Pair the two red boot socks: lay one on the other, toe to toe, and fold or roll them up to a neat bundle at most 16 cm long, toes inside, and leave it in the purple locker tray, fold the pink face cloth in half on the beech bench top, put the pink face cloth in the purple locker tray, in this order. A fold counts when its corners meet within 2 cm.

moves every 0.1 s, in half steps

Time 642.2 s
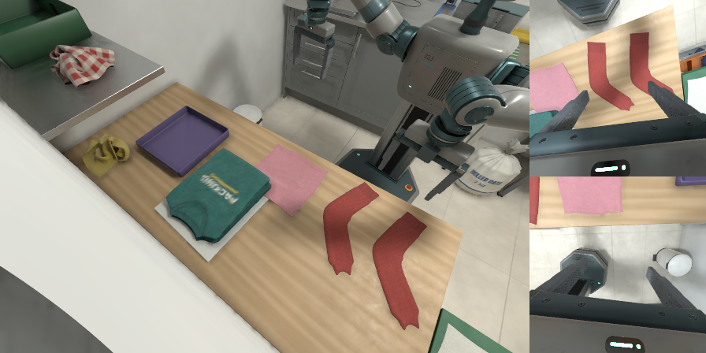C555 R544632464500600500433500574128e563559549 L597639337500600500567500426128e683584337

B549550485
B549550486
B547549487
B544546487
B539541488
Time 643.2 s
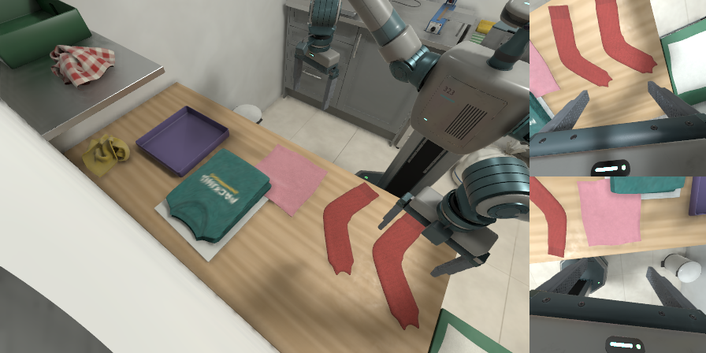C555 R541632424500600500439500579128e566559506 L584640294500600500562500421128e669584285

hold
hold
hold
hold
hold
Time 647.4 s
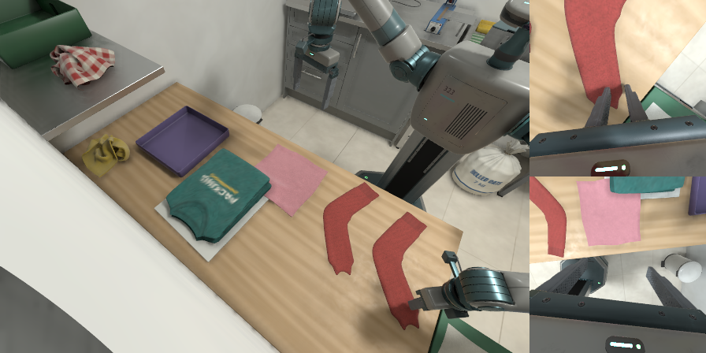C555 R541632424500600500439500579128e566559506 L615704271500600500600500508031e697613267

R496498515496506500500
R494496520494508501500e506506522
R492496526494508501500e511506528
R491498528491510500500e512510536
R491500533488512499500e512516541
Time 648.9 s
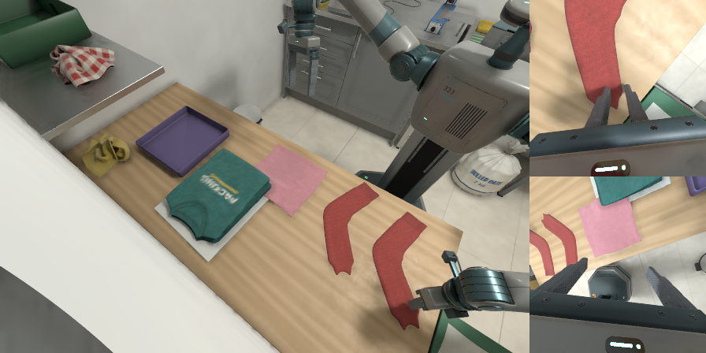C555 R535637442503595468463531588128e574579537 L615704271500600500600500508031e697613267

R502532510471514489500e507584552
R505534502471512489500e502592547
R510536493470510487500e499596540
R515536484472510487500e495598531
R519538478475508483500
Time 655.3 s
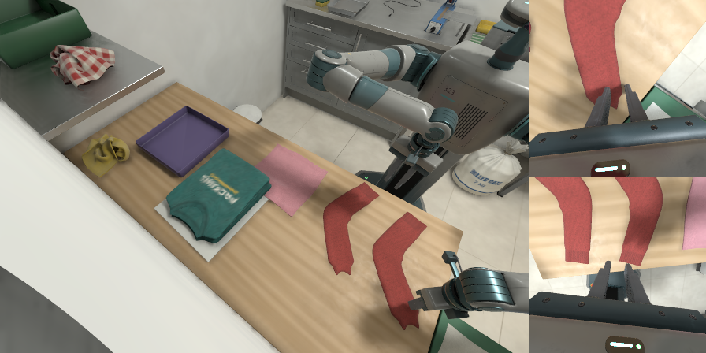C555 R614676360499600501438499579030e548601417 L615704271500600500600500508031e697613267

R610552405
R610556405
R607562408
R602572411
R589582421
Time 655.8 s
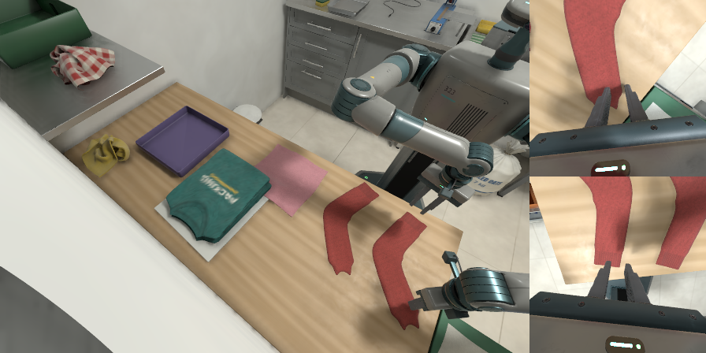C555 R633686343499600501438499579030e565609392 L615704271500600500600500508031e697613267

R575592434
R551590454
R531578472
R516552488
hold
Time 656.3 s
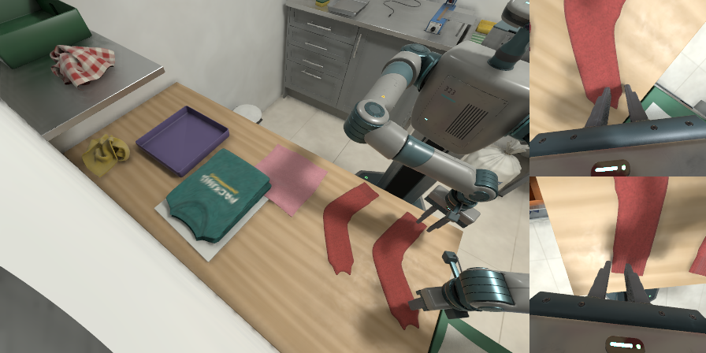C555 R644703334499600500438499579030e575620381 L615704271500600500600500508031e697613267

hold
hold
R499500503
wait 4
R499498503
hold
hold
R499500503 L501500502
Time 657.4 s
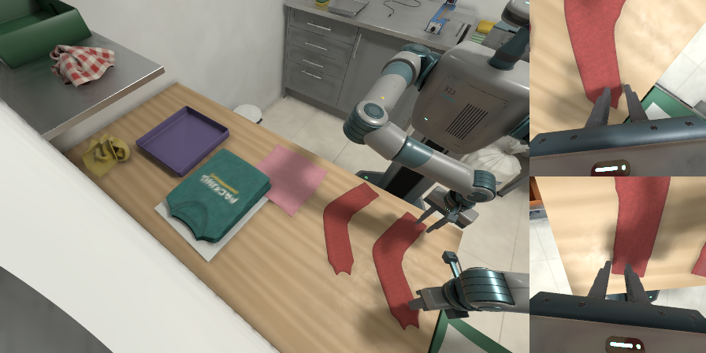C555 R643704334500600500438500579030e575621381 L615704271500600500600500508031e697613267

R501504502 L501504502
R501508502 L500510500
R502512499 L499512498
R502514499 L499514498
R502514499 L497512499
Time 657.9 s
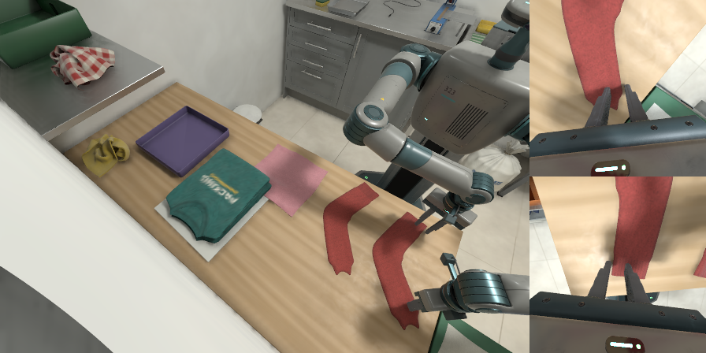C555 R643706333500600500438500579030e576622381 L615706270500600500600500508031e697614267

R501514502 L498512501500502500500
R502512504 L498512501
R502514504 L501512502
R501514502 L501514502
R501514502 L501514502
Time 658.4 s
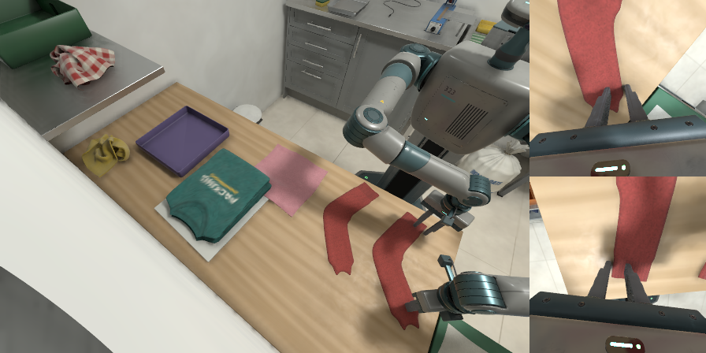C555 R644709333500600500438500579030e576624381 L615709270500600500600500507031e696615267

R499514503 L501514502
R499498503 L501498502
hold
hold
hold
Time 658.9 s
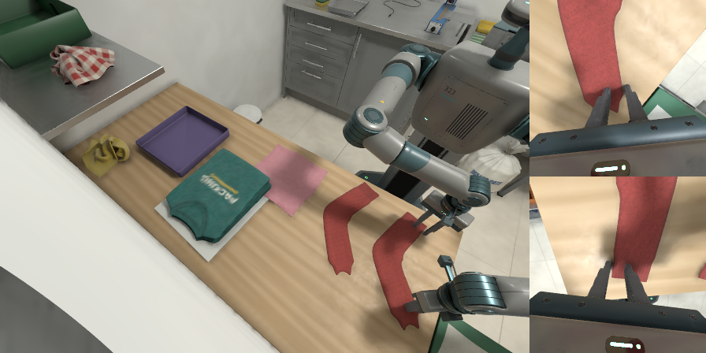C555 R644709333500600500438500579030e576625381 L615709270500600500600500507031e696616267

hold
hold
R501500502 L502500504
R501502502
L502502504
hold
hold
R499502503500500500470 L501502502502500499470
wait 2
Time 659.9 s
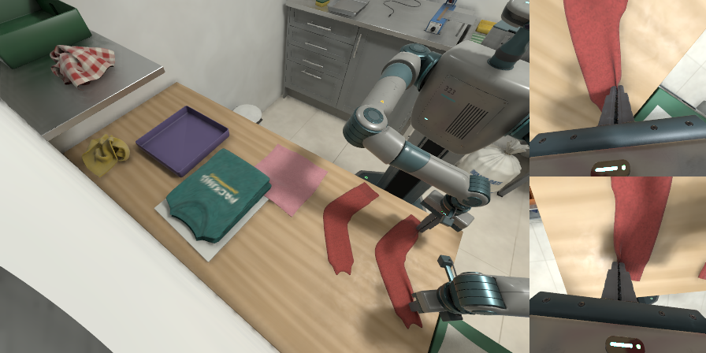C555 R644709333499600500438500579003e576625381 L615709270500600500600500507003e696616267

R501502502
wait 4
R498476505499492498500 L500478504500506500500
R494450507499486498500 L494452507500514500500
R487414515500476500500 L484416514500526500500
R478388524500470500500 L473388523498534501500
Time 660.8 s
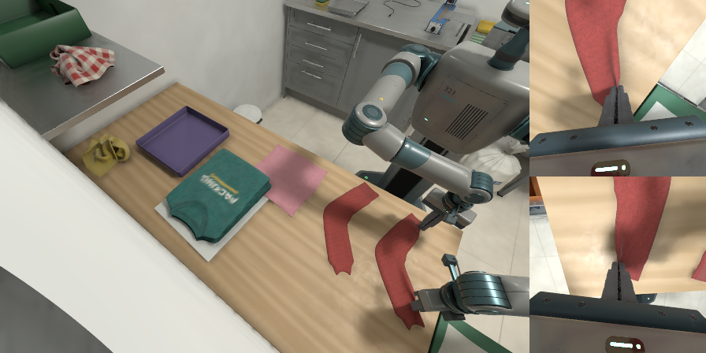C555 R643704334500600500434500575003e574621382 L614704270500600501600500501003e696614267

R465374534500464500500 L461374536498540501500e467442515
R452372544500464500500 L449372546499544498500e450440521
R437380554500464500500 L432380558499544498500e431442527
R426390563501466502500 L418388566499542498500e417448534
R416404572503470501500 L409404575500540500500e406456539
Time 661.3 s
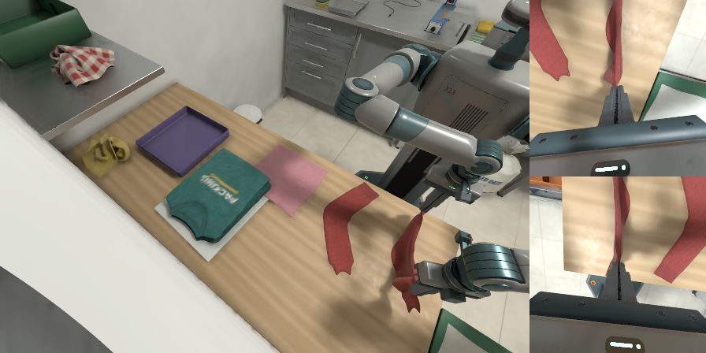C555 R635682340500600499419501559003e565607393 L605683277500600500597500476003e687602271

R410418577503474501500 L401416581500536500500e396464546
R404438582502480499500 L395436586500528500500e386474553
R398456585 L388456592500522500500e380482560
R394474589 L383474594500516500500e377490568
R393488592501498502500 L381486595501512502500
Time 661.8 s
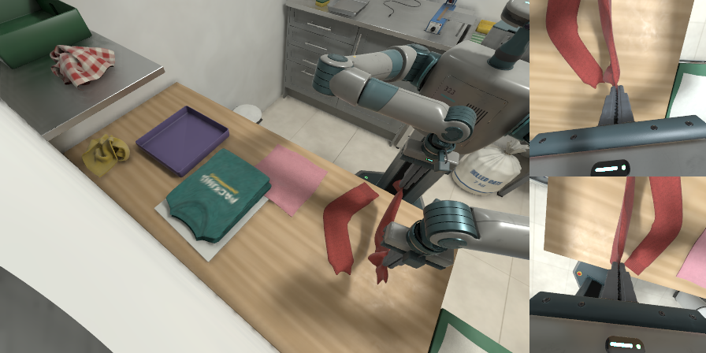C555 R614668357501600499411501546003e550601413 L582668294501600500589500455003e666596281

R392496594 L379494596499510503500
R392498594 L381498595499508503500
R393498593503502501500e449516638 L381498595499506503500
R393498593502504499500e458514643 L381498595
R396498590501506502500e465516639 L384498591499504503500
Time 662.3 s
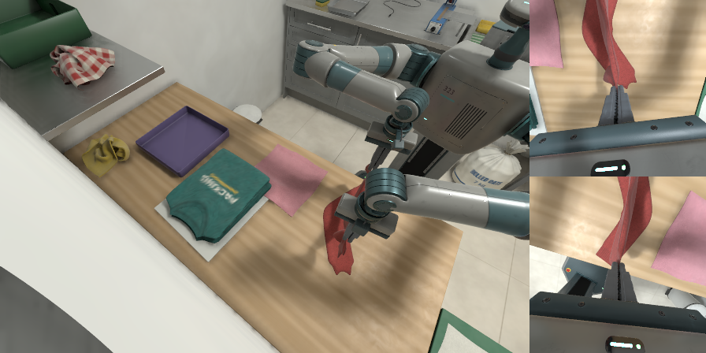C555 R592668374500600500412500547003e539604440 L558668312501600501587500451003e642598298

R401498586501506502500e474520633 L390498586
R417500574501506502500e481522612 L407498574
R435500559501506502500e490516588 L428500558
R460498536 L455498536
hold
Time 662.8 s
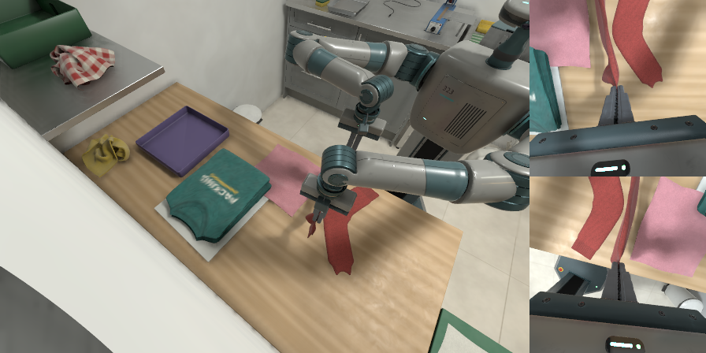C555 R577668387500600499413500550003e535607462 L541668325500600500586500450003e625602317

hold
L502498499
hold
hold
hold
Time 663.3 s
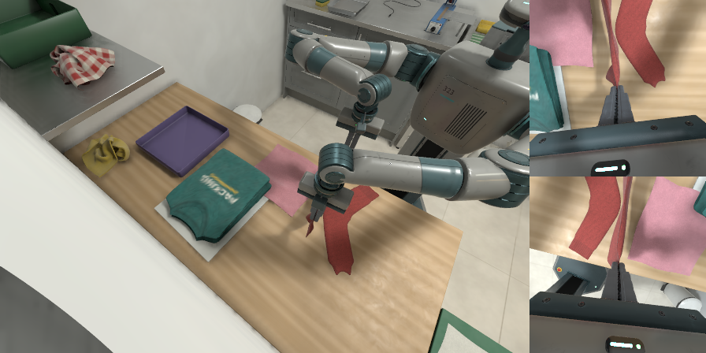C555 R575668389499600500414500551003e535607463 L539668327499600500586500450003e624602319

hold
R506498499
R507498497 L505498497
hold
hold
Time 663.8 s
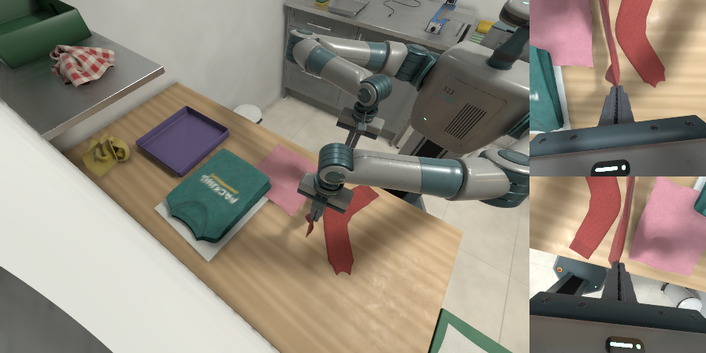C555 R575668389499600500414500551003e535607462 L539668327500600500586500450003e624602319

hold
hold
hold
hold
hold
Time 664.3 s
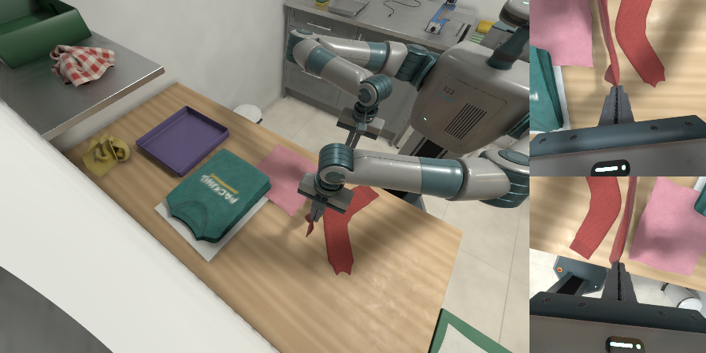C555 R575668388499600500414500551003e535607462 L539668326500600500586500450003e624602318

hold
hold
hold
R513518494500502500500 L512518497500502500500
R525538486 L524538491
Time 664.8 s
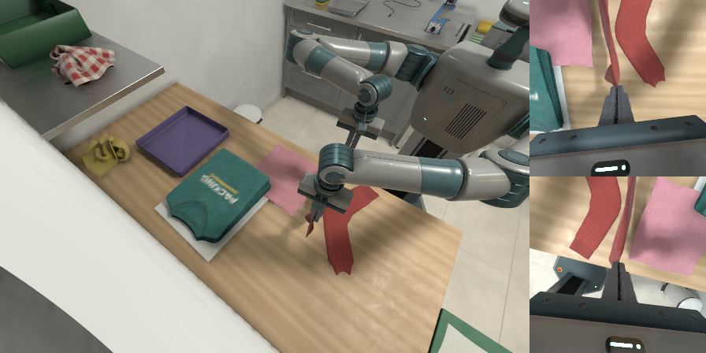C555 R575668388500600500414500551003e535607462 L539668326500600500586500449003e625602318

R543558474 L541558479
R558570464500502500500 L558570469
R567578458500508500500 L566578463502492499500
R571582458499518498500 L572582460502484499500
R575580457499528498500e511544414 L576578458502470499500e551526430
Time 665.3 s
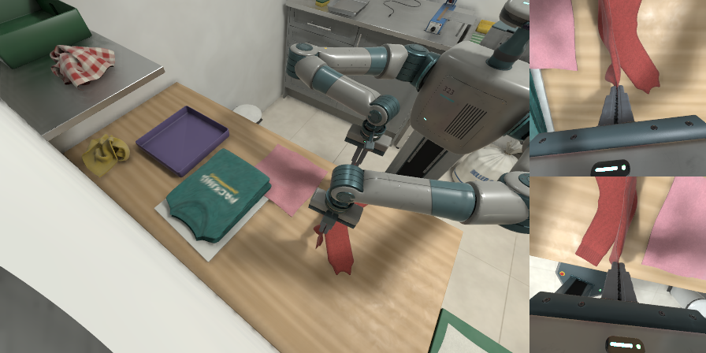C555 R585682382499600500416499554003e535614449 L549682321500600500588500452003e633607305

R580574454499536498500 L580574454502462499500
R584570452500544500500 L583570451500454500500
R584568452498546501500 L583570451500450500500
R575570457498544501500 L575570457500452500500
R564568462497538499500 L563568464502458499500
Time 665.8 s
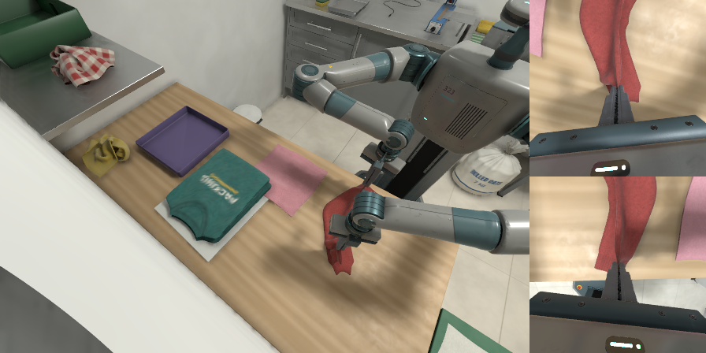C555 R601696373499600500434499575003e540623430 L564697312500600500598500479003e645610292

R548560471499530498500 L548560475502466499500
R535548480499524498500 L536548483500474500500
R522530490 L522530490
R512516497498508501500 L512514497
hold
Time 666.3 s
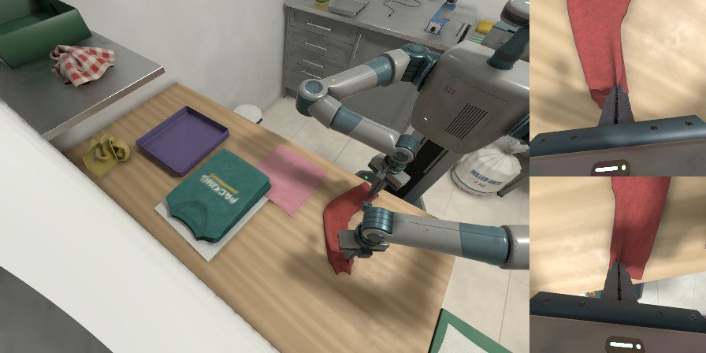C555 R607705369500600500447500585003e543630423 L571706308500600500600500496003e650614287

hold
hold
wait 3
R499498503 L501498502
L499498503
hold
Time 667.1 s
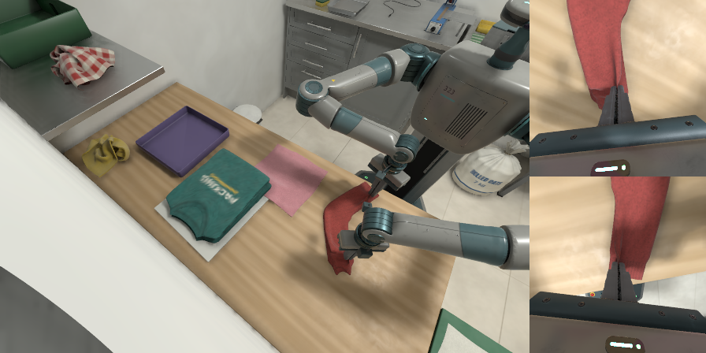C555 R607706369500600500447500585003e543630423 L571706308500600500600500496003e650614287

hold
hold
hold
R501498502500500500535 L503498501500500500535
hold
hold
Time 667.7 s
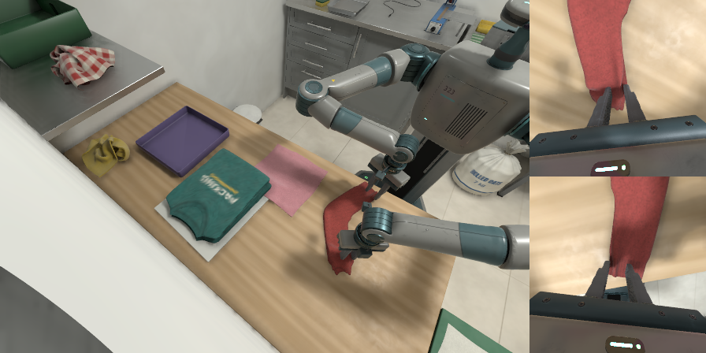C555 R607706369500600500447500585034e543630423 L570706308500600500600500496026e650614287

hold
R501484502 L501492502
R496456506 L501482502499498498500
R482426517 L500468500500482496500
R461406536e477432559 L500456500500452496500
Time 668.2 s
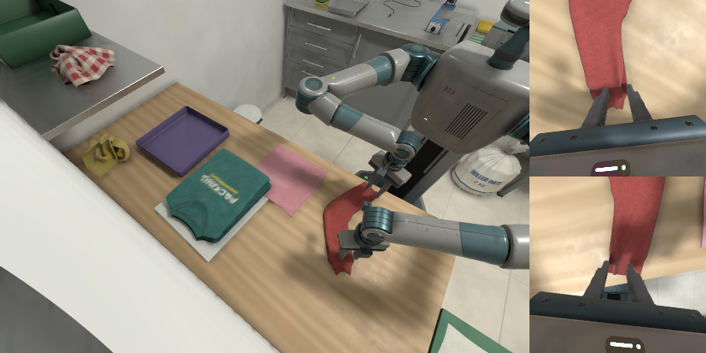C555 R606701370500600500447500585038e542627424 L570704308500600500600500498038e650613287

R436404556e468430597 L498448496500422496500
R414416577 L496442495500404496500e489466514
R399434591 L491444491502396495500e486466517
R389452598 L485448483502394495500
R386464601 L480464476503392497500
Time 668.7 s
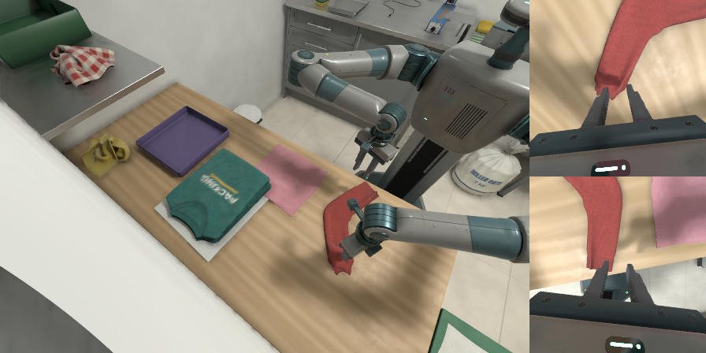C555 R590685383500600499447501585038e535616448 L569694306503600502584496555038e648606290

R384472602 L475486470503392497500
R385472599 L476508472504392498500
R390472595e509498652 L482528475504396498500
R403470585 L488536484504408498500
R422470569 L495534489504424498500
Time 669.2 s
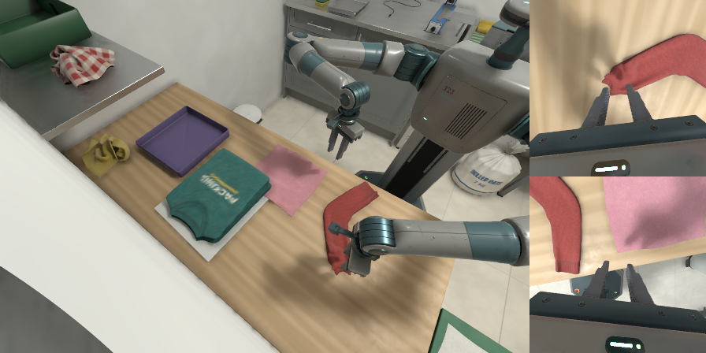C555 R567680402501600499447501585038e535616480 L564695301502600507527492596038e646608291

R446476549 L500526496504446500500
R470484530
hold
L502500499500496500500
hold
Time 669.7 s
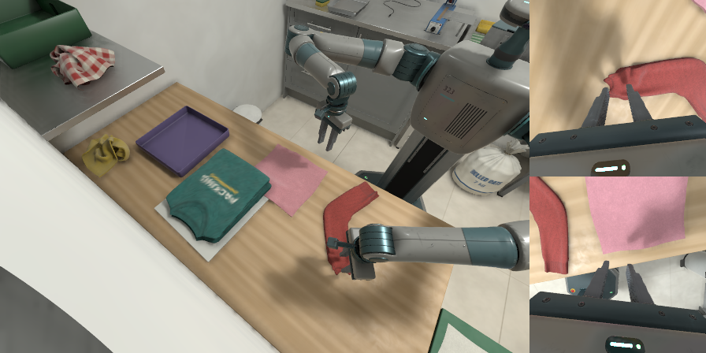C555 R560677408500600499447501585038e536615490 L564699301500600510504490599038e647610290

hold
L503498501
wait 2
R504498498 L504498500
L506498499
hold
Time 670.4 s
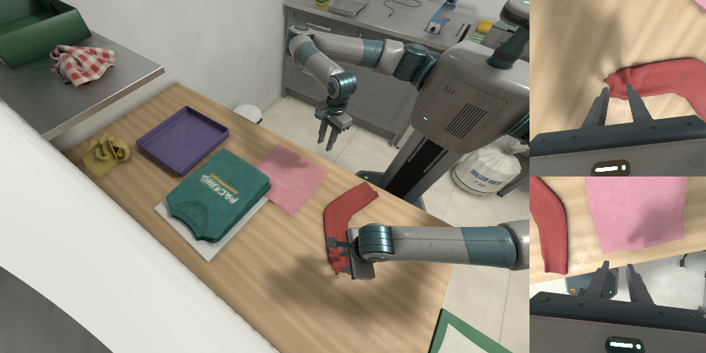C555 R560677408500600500447500585038e536615489 L564699301501600509504491599038e647610290

R504498498
hold
hold
L502530495500500500524
L501558488
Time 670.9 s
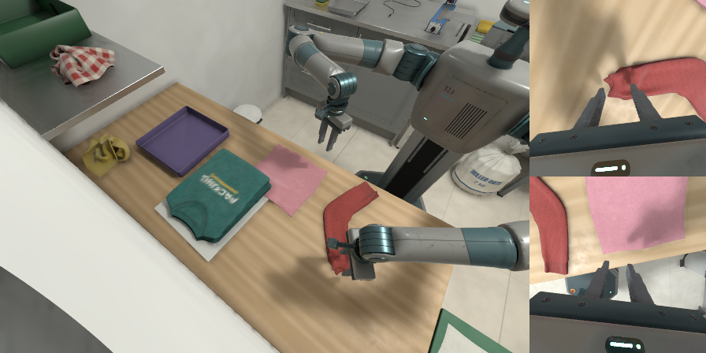C555 R560677408500600500447500585038e536615489 L564701300501600509504491600062e647610290

L503568488
L503554492
L503528497
hold
hold
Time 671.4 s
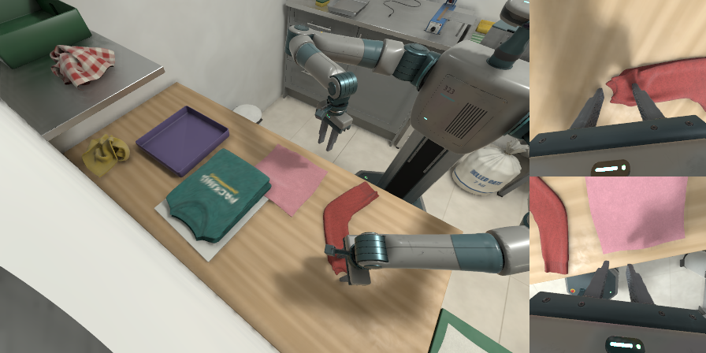C555 R560677408500600500447500585038e536615489 L564709299500600509504491600062e646616290

hold
hold
L503504501501500502460
L503504501503500501460
L503504501503500501460
L503502503502500499490
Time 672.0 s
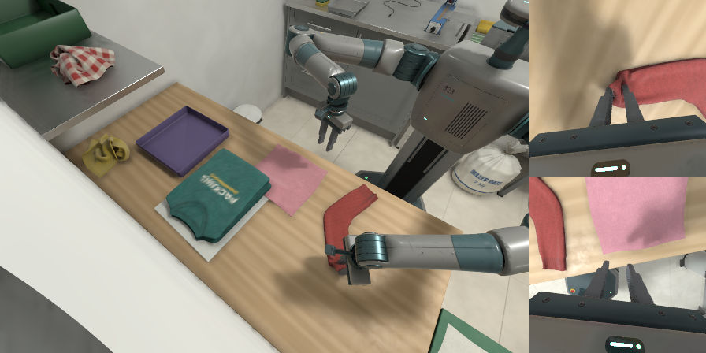C555 R560677408500600500447500585038e536615489 L564709299500600509504491600022e646616290

L504502500500500500490
L504502500500500500490
L504502498500500500493
L504504498500500500493
hold
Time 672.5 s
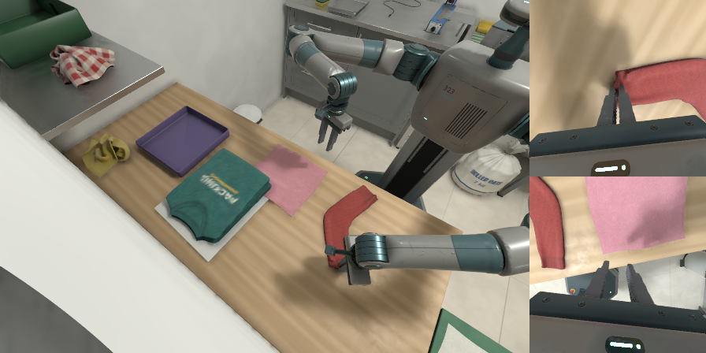C555 R560677408500600500447500585038e536615489 L564709299500600510504490599006e646616290

hold
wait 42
L506482504497502499500e496484506
L510456513496506500500e498464505
L515426528496514500490
L525402548496522502500
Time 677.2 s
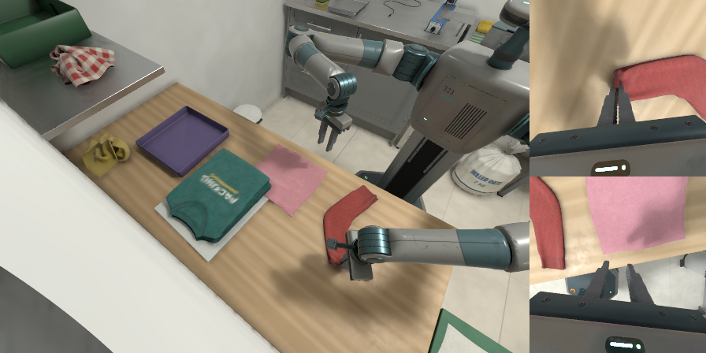C555 R560677408500600500447500585038e536615489 L565702301500600508508492599005e647611290

L533398571498532501500
L541404589498540501500
L549422605497548499500
L555442618497554499500
L559466627497558499500e497460517
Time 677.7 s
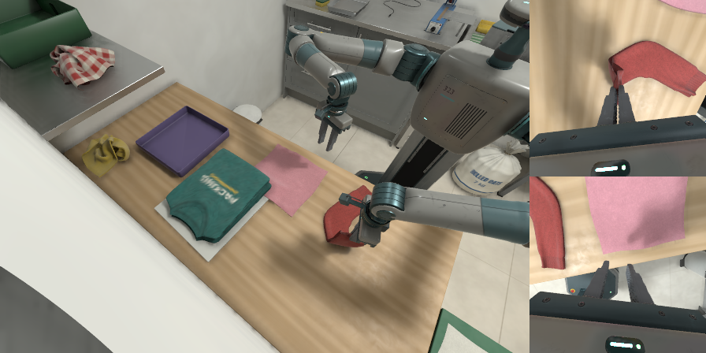C555 R560677408500600500447500585038e536615489 L573686320501600505536495593005e650598290

L561490632498560501500e488470521
L561514631498560501500e480486523
L559536627498560501500
L554552621499556503500
L552564613499552503500
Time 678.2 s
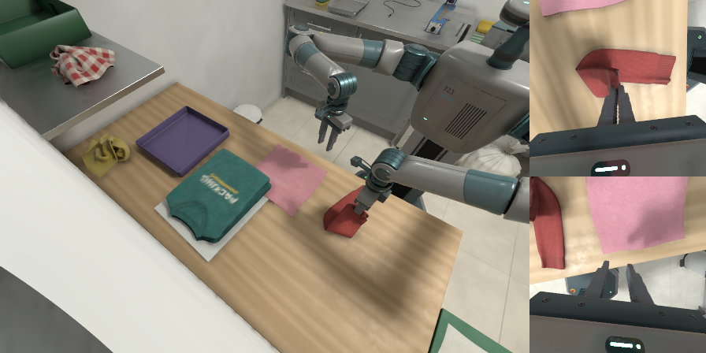C555 R560677408500600500447500585038e536615489 L584691345502600502569498572005e647594295

L545566598499544503500
L540564583499538503500
L529554564499530503500
L524544546499522503500
L515528528
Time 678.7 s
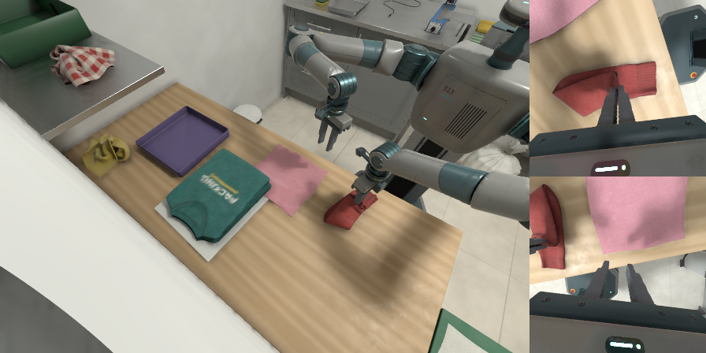C555 R560677408500600500447500585038e536615489 L590703359501600500584499555005e639600300

hold
hold
hold
L503498501500502500500
hold
L503498501
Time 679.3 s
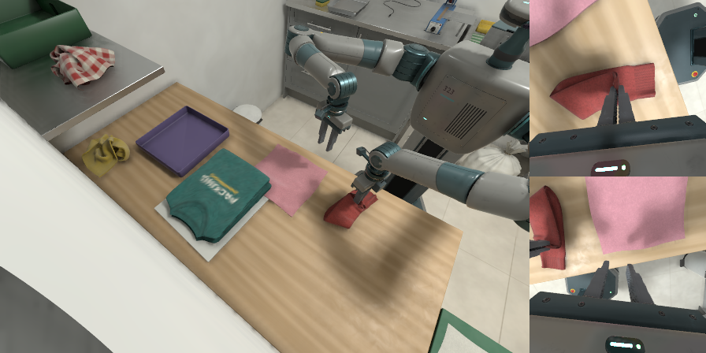C555 R560677408500600500447500585038e536615489 L590704361500600500585500553005e638601300

hold
L503498501500500500540
L503498501501500502540
L502498499501500502533
hold
L504496498
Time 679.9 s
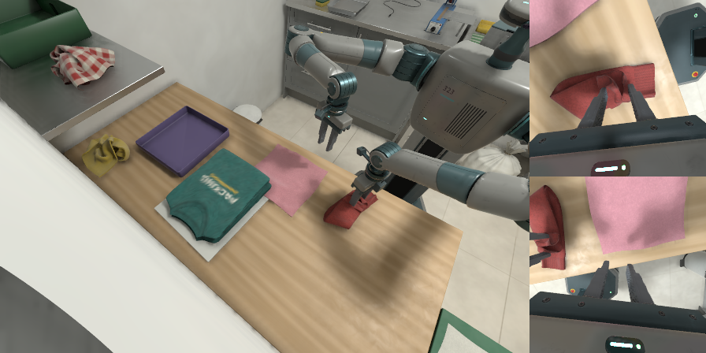C555 R560677408500600500447500585038e536615489 L590704361500600500585500553046e639601300

L505478502499500503500e503480505
L511456506495500504500
L530436517494500507500
L551432529494500507500
L569452541495500509500
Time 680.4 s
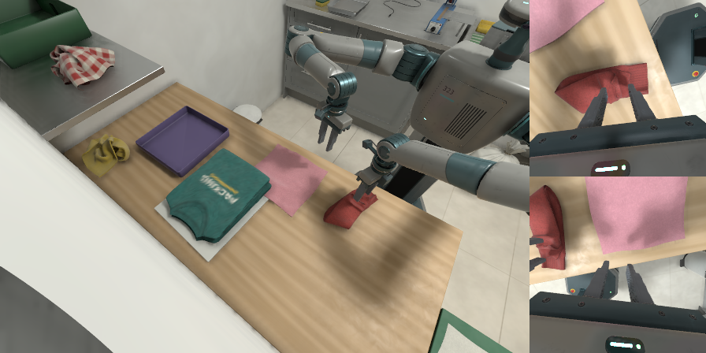C555 R560677408500600500447500585038e536615489 L593696363497600498585504553046e641593301

L577482543495500509500
L566510538495500509500
L548526528496500506500
L527524516
L515516508
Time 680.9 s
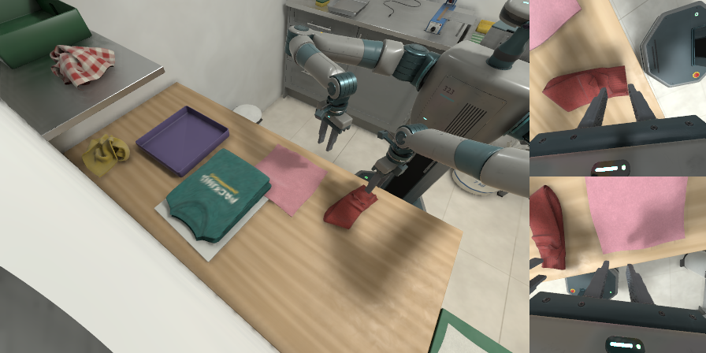C555 R560677408500600500447500585038e536615489 L604696370491599495584510553046e639590304

hold
hold
hold
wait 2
L498522505e486512509
L495544509
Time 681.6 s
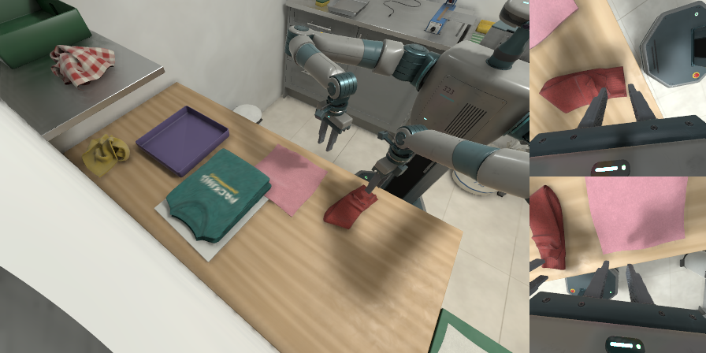C555 R560677408500600500447500585038e536615489 L605698370492600495584510553046e639590304

L495558509
L498556505
L501546502
L503534501
L503520501
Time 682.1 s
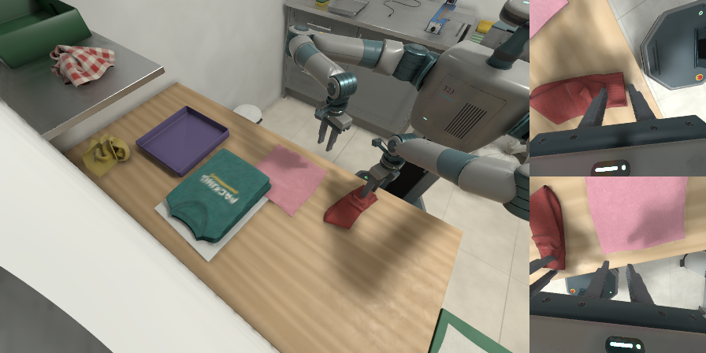C555 R560677408500600500447500585038e536615489 L604708371492600495584510553046e634598306

L503510501499500503500
hold
hold
hold
hold
L503504501500500500460
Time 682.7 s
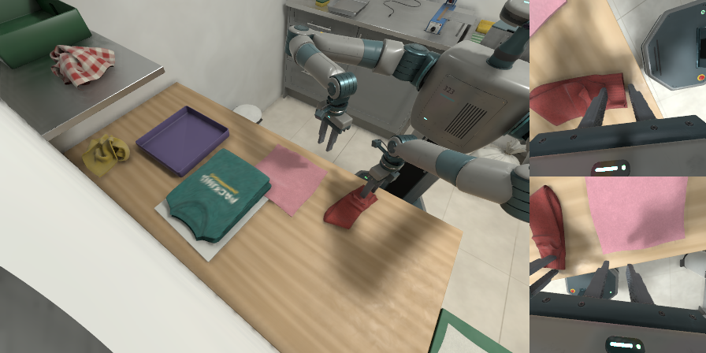C555 R560677408500600500447500585038e536615489 L604709371491599494584511553045e634598306

L503504501500500500460
L502502499500500500465
hold
hold
hold
L504504500
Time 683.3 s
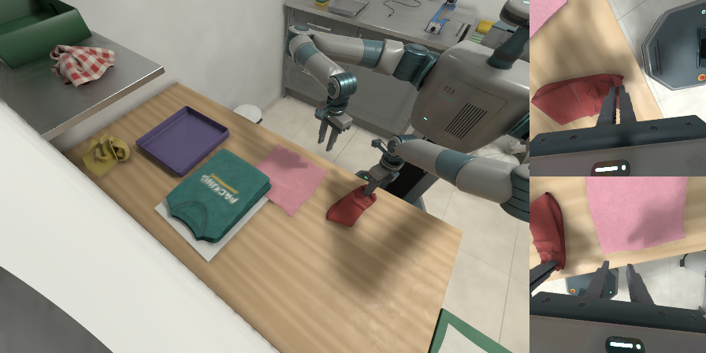C555 R560677408500600500447500585038e536615489 L604709371491599494584511553007e634598306

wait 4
L502482499
L497460495503500497500
L484430485505500496500
L468412473505500496500e539446480
L446408459503500497500
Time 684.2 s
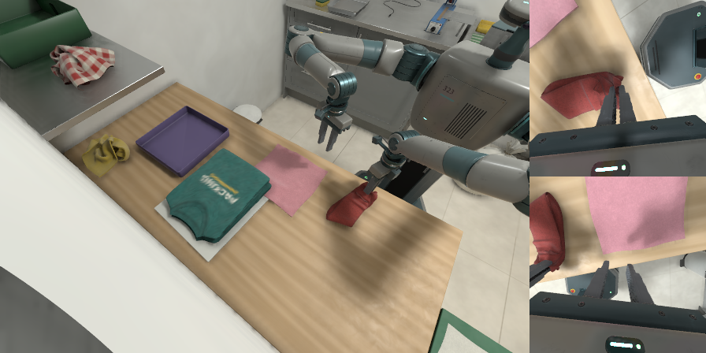C555 R560677408500600500447500585038e536615489 L602701369493600496585508553007e638593304

L426420446502500495500
L410446434502500495500
L399472425502500495500
L401506425503500497500
L407532428503500497500
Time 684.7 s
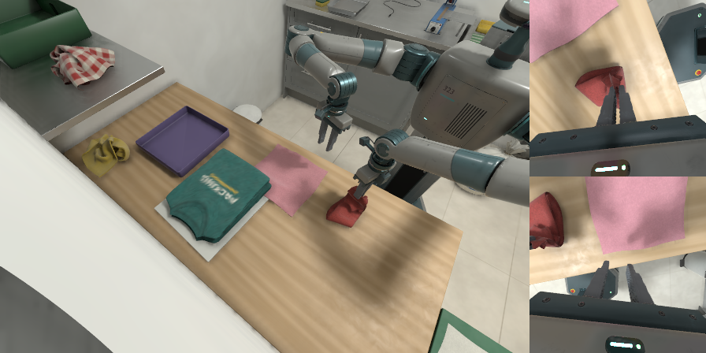C555 R560677408500600500447500585038e536615489 L584691357497600498585504553007e641592301

L421548439503500497500
L434552449
L452548463501500497500e477548508
L465540472501500497500
L480526485
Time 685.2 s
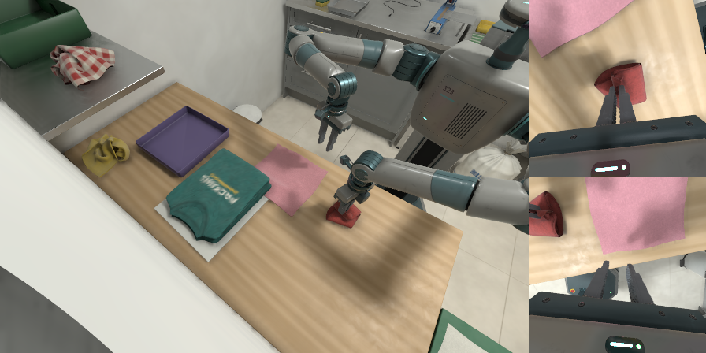C555 R560677408500600500447500585038e536615489 L571700347500600500585500553007e637603301

hold
L498504496
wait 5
L502498499
hold
hold
L502500499
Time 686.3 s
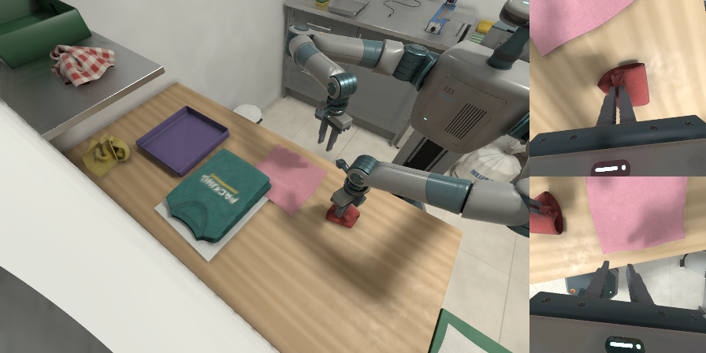C555 R560677408500600500447500585038e536615489 L570702346500600500585500553007e636604302

L502500499500500500540
L502500499500500500540
L502498499500500500532
hold
L503484501
